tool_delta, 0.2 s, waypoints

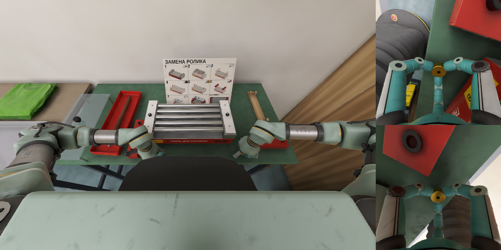R 282 642 230, 0 100 0, 0 0 -100, 22, tips 0 -19 132, 16 8 132, -17 9 132. L -181 649 213, 0 100 1, -71 -1 71, 22, tips 0 20 132, 16 -9 132, -16 -9 132. Base. Head 0 57. Camera 660, 0 84 54, 100 0 0

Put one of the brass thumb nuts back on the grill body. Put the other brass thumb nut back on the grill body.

R499500441500500500485t500506496i488494493m512494492 L500500468500500500486t500493496i489506493m511506493 B500500500 E500500
